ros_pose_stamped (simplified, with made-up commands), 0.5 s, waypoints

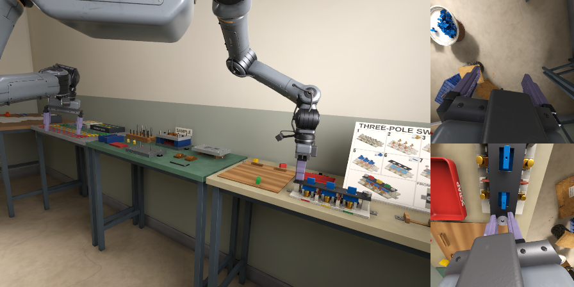R 200 -556 65, 0 -1 -100, -93 37 0, 24. L 314 357 177, 10 20 -97, 38 -91 -15, 94. Base. Camera -573 -210 334, 98 -4 -21, -3 -100 5
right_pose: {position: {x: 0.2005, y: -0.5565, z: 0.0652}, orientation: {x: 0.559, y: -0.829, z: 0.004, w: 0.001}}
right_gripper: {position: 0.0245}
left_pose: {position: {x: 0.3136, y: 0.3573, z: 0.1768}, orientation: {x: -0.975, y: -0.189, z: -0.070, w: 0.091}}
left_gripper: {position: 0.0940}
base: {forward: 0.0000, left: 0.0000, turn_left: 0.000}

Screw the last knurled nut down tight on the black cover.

right_pose: {position: {x: 0.2022, y: -0.5555, z: 0.0651}, orientation: {x: 0.072, y: -0.997, z: 0.004, w: -0.003}}
right_gripper: {position: 0.0000}
left_pose: {position: {x: 0.3141, y: 0.3576, z: 0.1770}, orientation: {x: -0.975, y: -0.189, z: -0.070, w: 0.091}}
